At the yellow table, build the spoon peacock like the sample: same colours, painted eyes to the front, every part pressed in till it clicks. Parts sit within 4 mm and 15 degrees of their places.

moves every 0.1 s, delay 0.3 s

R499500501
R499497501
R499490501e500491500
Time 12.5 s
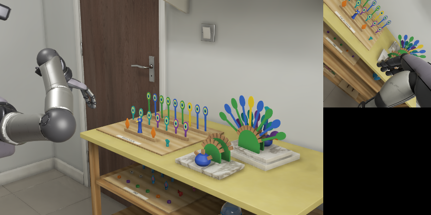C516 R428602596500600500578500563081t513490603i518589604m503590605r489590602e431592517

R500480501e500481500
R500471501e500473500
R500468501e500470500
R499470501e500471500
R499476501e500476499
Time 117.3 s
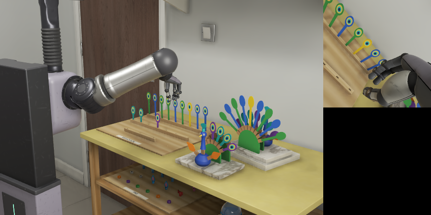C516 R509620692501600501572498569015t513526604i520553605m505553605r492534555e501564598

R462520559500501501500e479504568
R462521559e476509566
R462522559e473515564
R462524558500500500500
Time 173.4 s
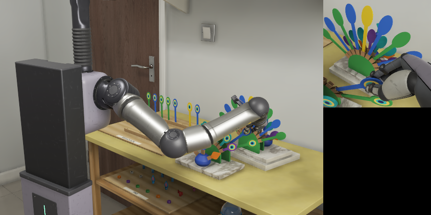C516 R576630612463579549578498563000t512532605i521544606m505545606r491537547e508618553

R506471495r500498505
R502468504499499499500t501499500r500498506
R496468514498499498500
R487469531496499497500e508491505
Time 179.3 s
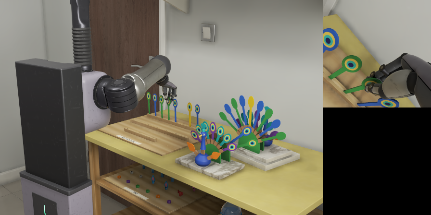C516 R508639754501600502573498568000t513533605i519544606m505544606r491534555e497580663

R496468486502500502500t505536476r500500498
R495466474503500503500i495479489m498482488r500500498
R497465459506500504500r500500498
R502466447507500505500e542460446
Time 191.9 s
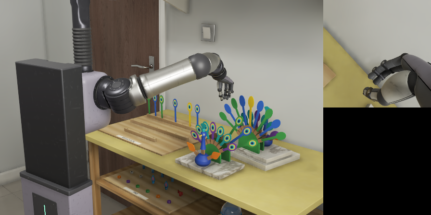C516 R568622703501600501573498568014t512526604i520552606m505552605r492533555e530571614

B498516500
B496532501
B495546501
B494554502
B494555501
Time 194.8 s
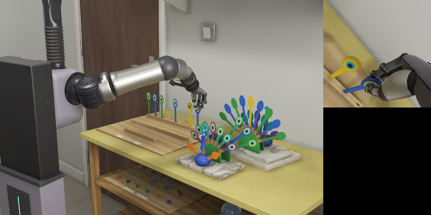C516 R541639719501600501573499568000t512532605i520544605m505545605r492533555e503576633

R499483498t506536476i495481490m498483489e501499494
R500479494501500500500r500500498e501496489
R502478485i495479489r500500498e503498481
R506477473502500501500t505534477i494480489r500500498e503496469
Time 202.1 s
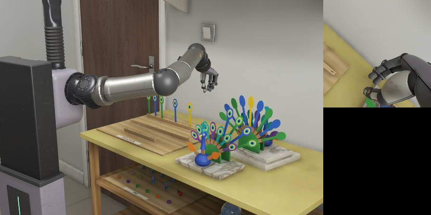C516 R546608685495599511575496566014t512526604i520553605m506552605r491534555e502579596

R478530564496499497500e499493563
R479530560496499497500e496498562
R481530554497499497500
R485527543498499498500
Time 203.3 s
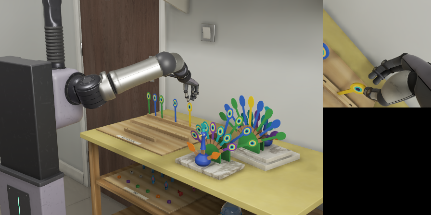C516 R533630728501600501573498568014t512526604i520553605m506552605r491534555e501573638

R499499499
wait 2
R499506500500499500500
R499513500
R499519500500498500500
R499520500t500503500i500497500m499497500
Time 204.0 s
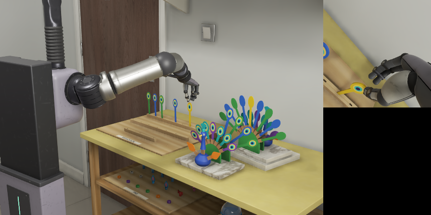C516 R533630728501600501573498568014t512526604i520553605m506552605r491534555e501573638

R498516500500498500500t500504500i500496500m499496500
R498512500i500496500
R499508500t500503500i500495500m500496500
R499506501t500503500i500495500m500496500
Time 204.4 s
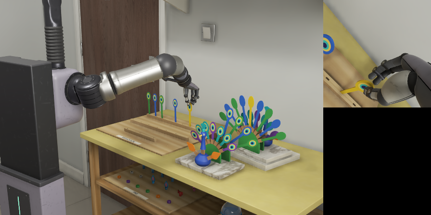C516 R533635728501600501572498569011t512528604i520552605m505551605r491534555e502574638

R499504500t500503500i500495500m500496500
Rt500503500i500495500m500496500
R499496500t501505498i499497499m500498499
R499489499t503520491i497490495m499492495r500500498
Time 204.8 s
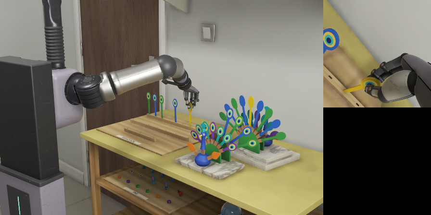C516 R533638728501600501571498570002t512531604i520546605m505546605r491534555e502576639

R499482498t505533481i496484491m499486491
R500478495t505535477i496482489m499484489r500500497
R502475486t505534478i496481490m499484490e503494482
R505473475r500500498
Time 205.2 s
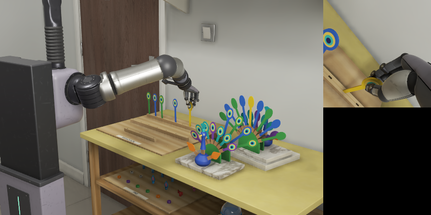C516 R533637728501600501571498570000t513534604i519544605m504544604r491534555e502576639

R508469461501500499500r500500498
R510465450i495481489m498483489r500500498
R512463442501500499500
R512464437501500499500t504533479r500501498
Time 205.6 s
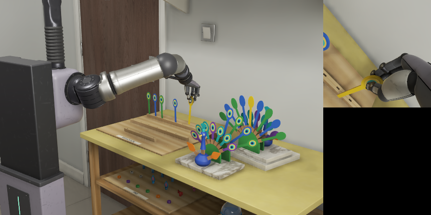C516 R534630723501600501571498570000t514535603i520544605m506544604r491534552e502573634

R513466434
R514469433501500500500
R514472432501500500500r500501498
R515475431501500499500
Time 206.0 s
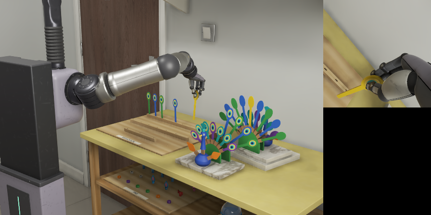C516 R538619705503600503571496570000t514535603i520544605m505544604r491534550e504571617

R515478430501500499500
R515481429501501499500
R515485428501501499500
R515490428
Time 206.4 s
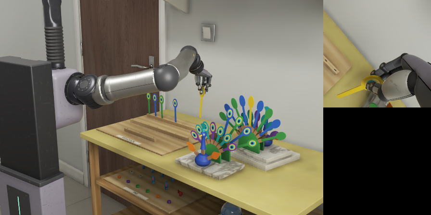C516 R543610684503600504571494570000t514535603i520544605m505543604r491536548e502577597

R516495428501500499500
R516499429e481542474
R515504436t503533479r500501499e483536481
R512507445500501499500e484528484
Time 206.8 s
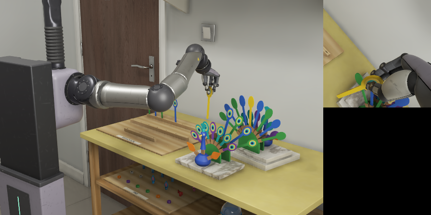C516 R548606661505600506572492569000t514535603i520544605m505543604r491536547e497591583

R509509458e487523489
R506510470
R504507482500500500500
hold
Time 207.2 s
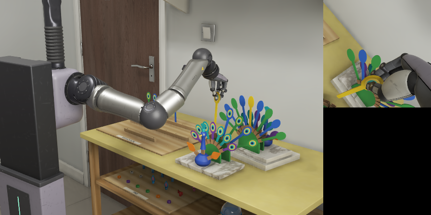C516 R553607641505600507572491569000t514535603i520544605m505544604r491536547e492603576

hold
hold
R499500501
hold
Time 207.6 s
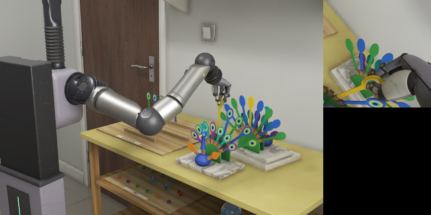C516 R554609635506600508572491569000t514535603i520544605m505544604r491537546e489608574

hold
R499502502500500498500
R500503502500499497500
R500504502500499497500t502532479
R500504502500499497500
R500505501
R499507501
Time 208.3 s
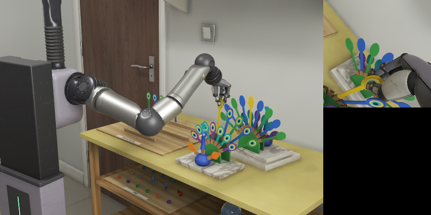C516 R554610635506600508572490569000t514535603i520544605m505544604r491537546e489608573

R499509501
R499510501
R499512501
R499513501
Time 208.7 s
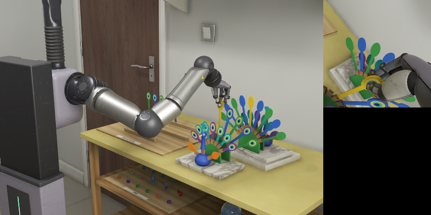C516 R555612635509599508571488570000t513535603i520544605m505544604r491537546e488610573

R499514501
R499511501
R499509500
R500504500
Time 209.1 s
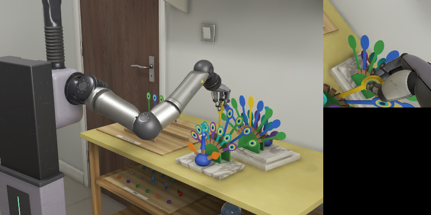C516 R555615635509599508571488570000t513535603i520544605m505544604r491537546e487611572

R501498500
R501495501
R500495501500500501500
hold
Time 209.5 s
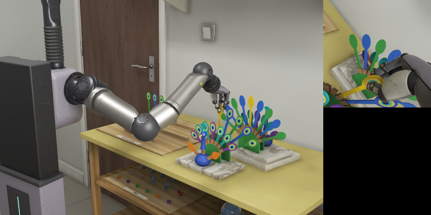C516 R554616635510599508570487570000t513535603i520544605m505544604r491537546e486612572

hold
hold
R499497501t500518492i498490496m499491495
R499498501t500501500i500499500m500499500
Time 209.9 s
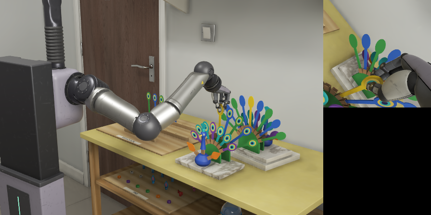C516 R555616635509599508571488570000t513535603i520544605m505544604r491537546e487611572

Rt500499500i500502500m500501500
R499496500t500498500i500503500m501503500
R499490500t500498499i500504499m500504499
R499482501t500495500i500506500m500506500r500499502
R499477502t500495500r500498505
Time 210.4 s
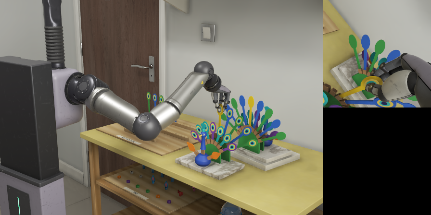C516 R555616636509599508571488570000t513532604i520545605m505545605r491537546e487611572

R498475504t500496501m500504501r500498506
R495478512r501498506
R491482523i500501500
R486484538499500501500r500500503
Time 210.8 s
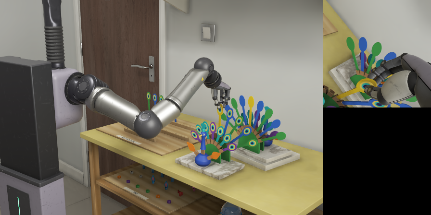C516 R555611636509599508571488570010t513528604i520551605m505551605r491535548e488609573

R482485550
R478487560
R476489565499500501500
R475493568499501501500
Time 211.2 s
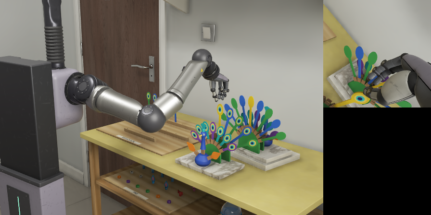C516 R553605641509599508571488570014t513526604i520552605m505552605r492534554e491604575

R475497569
R474501570499501501500
R474504570499500502500
R474507570499500502500
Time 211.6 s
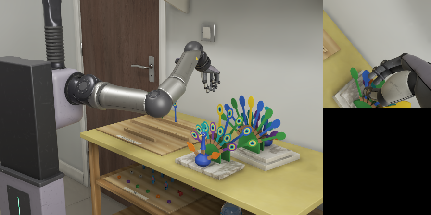C516 R546601660507600506571490570014t513526604i520553605m505552605r491534555e496593581

R475510569499500502500
R475513568
R475516568499500501500
R475519567
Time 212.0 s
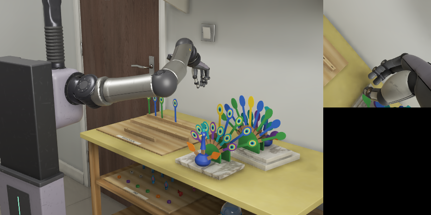C516 R538602682506600505572493569014t513526604i520553605m505552605r491534555e501579593

R475522566499501501500
R476525565e496491563
R476527565500501501500e494499565
R476529564500500501500
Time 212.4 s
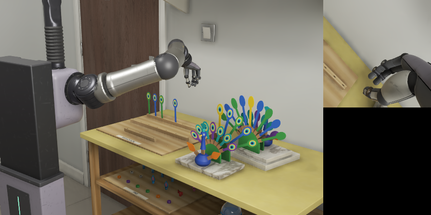C516 R531607703504600503572495569014t513526604i520553605m505552605r491534555e502569611

R476531562500500502500
R478532558
R480531552500500501500
R484528541
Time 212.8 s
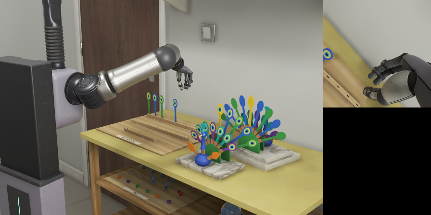C516 R524615724503600502573496568014t513526604i520553605m505552605r491534555e501566631

R488523529500500500500
R492515516
hold
R497502502
